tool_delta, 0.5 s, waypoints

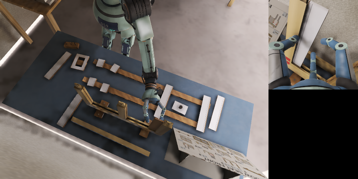R 107 816 183, -3 1 -100, -99 11 4, 61, tips 0 -51 147, 28 16 147, -28 16 146. Base. Camera 1026, 3 92 38, 100 -3 0

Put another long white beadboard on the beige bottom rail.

R491486506502500487499t500500500i500500499m500500500 B500500500
